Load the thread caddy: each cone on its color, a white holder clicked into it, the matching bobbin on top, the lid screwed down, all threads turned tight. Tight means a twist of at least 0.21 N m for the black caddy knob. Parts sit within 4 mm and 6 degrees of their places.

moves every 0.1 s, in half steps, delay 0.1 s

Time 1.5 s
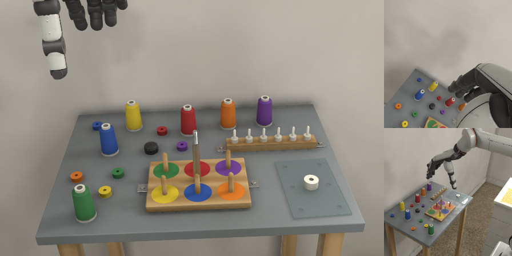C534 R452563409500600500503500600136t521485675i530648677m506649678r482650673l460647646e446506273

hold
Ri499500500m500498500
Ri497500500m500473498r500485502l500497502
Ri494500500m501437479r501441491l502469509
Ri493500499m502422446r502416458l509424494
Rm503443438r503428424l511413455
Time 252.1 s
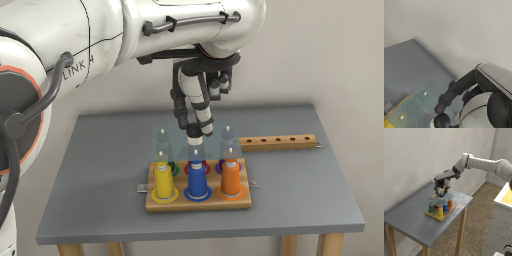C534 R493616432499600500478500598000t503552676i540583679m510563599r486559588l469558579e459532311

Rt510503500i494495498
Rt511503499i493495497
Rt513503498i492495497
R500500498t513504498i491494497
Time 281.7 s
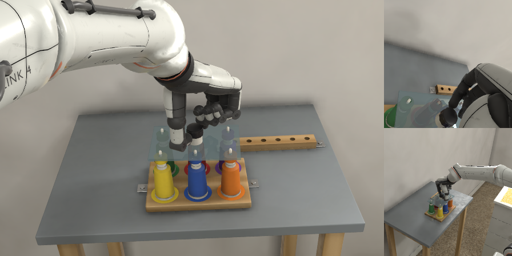C534 R494623432501600500552500586023t523535655i524598656m509562605r486557594l470556585e452530306

R500498498500464500500
R500498498500464502500
R502500500502464502500
R500500500502464502500
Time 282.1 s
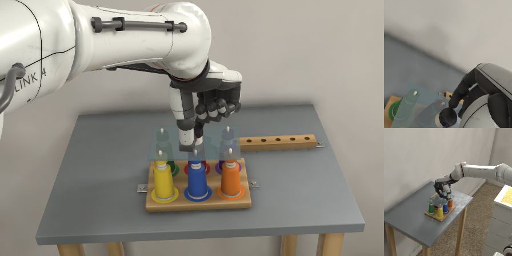C534 R494623432501600500526499596023t523535655i524598656m509562605r486557594l470556585e454530305

R500498498500464502500
R500498500500464502500
R500500500500464502500
R500500500500464502500
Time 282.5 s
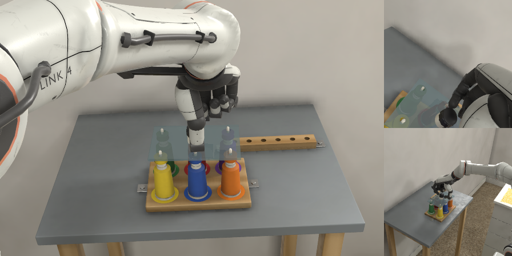C534 R494623432501600501499499600023t523535655i524598656m509562605r486557594l470556585e456531308

R500498500502464502500
R500498500502464502500
R500500498500464502500
R500500498498466502500
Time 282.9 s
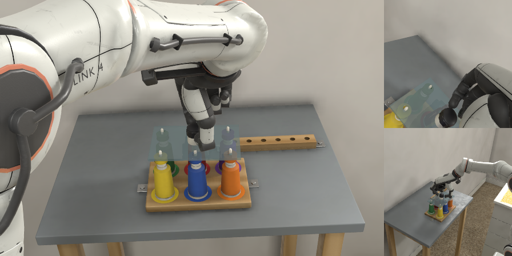C534 R494623433500600502472498596023t523535655i524598656m509562605r486557594l470556585e460532313

R500500498498466502500
R500498500500464502500
R500498500500464502500
R500500500500464500500
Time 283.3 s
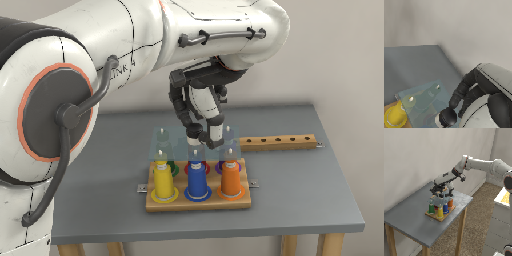C534 R494623433499600502447498585023t523535655i524598656m509562605r486557594l470556585e465535319

R500500498498464500500
R498498498498464502500
R498498500498472502500
R500500498500486500500
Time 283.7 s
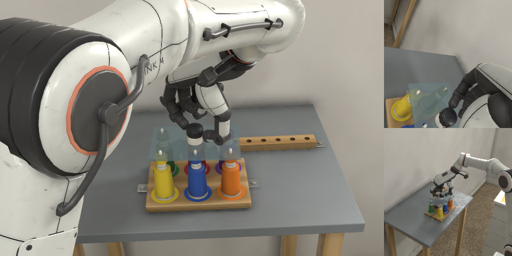C534 R494623433499600501427498568023t523535655i524598656m509562605r486557594l470556585e470539326

R500500498500496500500
hold
hold
R498498498
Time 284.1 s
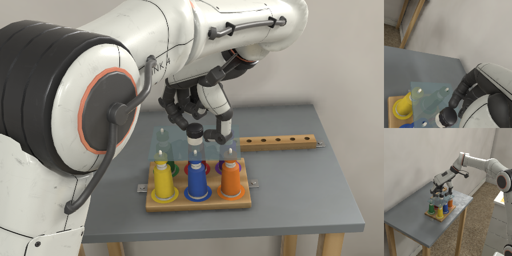C534 R494623433499600501424498565023t523535655i524598656m509562605r486557594l470556585e471540327

hold
hold
R498498498
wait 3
Rt501505500i500495500
hold
Ri500495500
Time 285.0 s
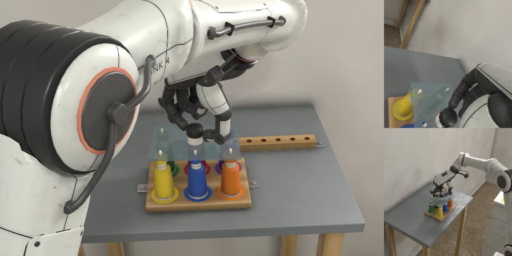C534 R493623433499600501424498565020t524537655i524596656m509562605r486557594l470556585e471540327

Rt500502500i500495500
Rt500502500i501495500
Ri501495500
Rt500503500i500499500
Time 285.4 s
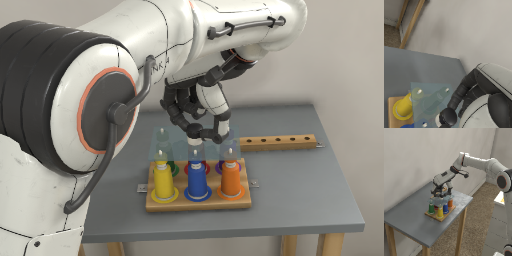C534 R493623433499600501424498565013t524541655i525590657m509562605r486557594l470556585e471540327

Rt500501499i500497499
Rt501509496i502490495m500500497r500501497l500500497
Rt502517492i504482491m500499495r500500496l501500496
Rt502519491i504480489r500500496
Rt502520492i503479490m500500495r500500496l501501496
R498496496m500500495r500500496
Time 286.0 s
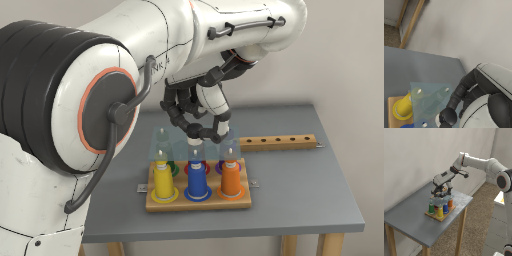C534 R493623433499600501424498565009t525544654i526588656m509561600r486557590l470556581e471540328

Rr499500496l501501497
R500498496500504500500m500500496r499501496l500501497
R500498496500514500500m500500496r500501496l500501497
R500498496500522500500
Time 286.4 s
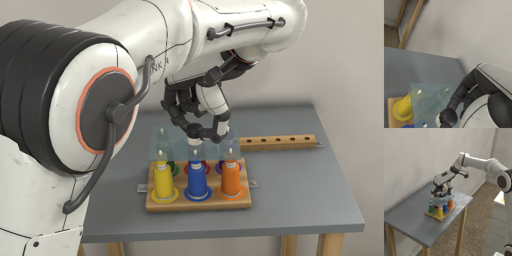C534 R493623433498600501426498567009t524544654i525588656m509561595r486558585l470557577e471540327

R500498496500524500500m500501496r500501496l500501497
R502498498500524498500
R502498498500526498500
R502498498500526498500t507520491m500502498r499502498l500501498
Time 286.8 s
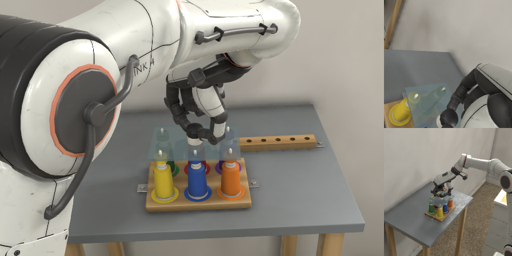C534 R493623433498600501438498578010t520544654i525588656m509562590r486559581l469559574e468537323

R502498498500526498500
R502496496500526498500
R504496496500526498500
R504496496502524500500
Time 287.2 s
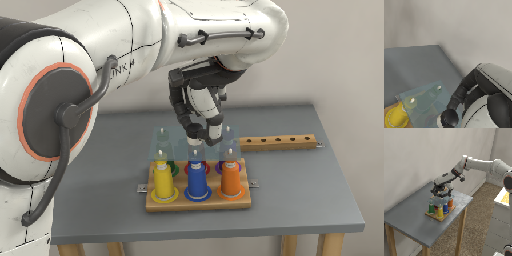C534 R493623433499600500453499588010t518544654i525587656m509564589r486560579l469560572e465535319

R504496496502518498500t512520492i504481490r500501500
R504496496502514498500
R504496498502512500500
R504496496500512500500
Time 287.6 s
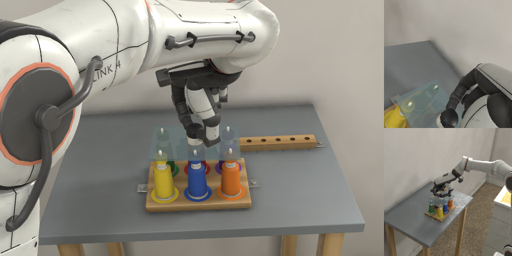C534 R493623433499600501462499592010t517544654i527587656m509564589r486561579l469560572e463534316

R502496496500512500500
R502496496502512500500t514520491
R504498496502512500500
R504496496500512498500
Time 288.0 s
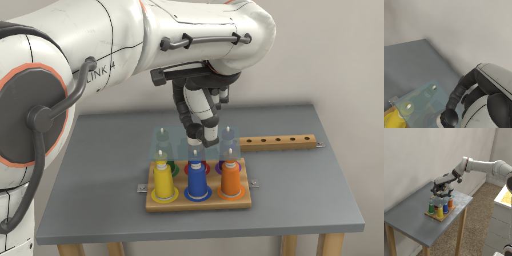C534 R493623433499600501467498594010t517544654i527587656m509564589r486561579l469560572e462533315

R504496496500512498500
R500498498502498500500
Rt515521491
R500498498500500502500
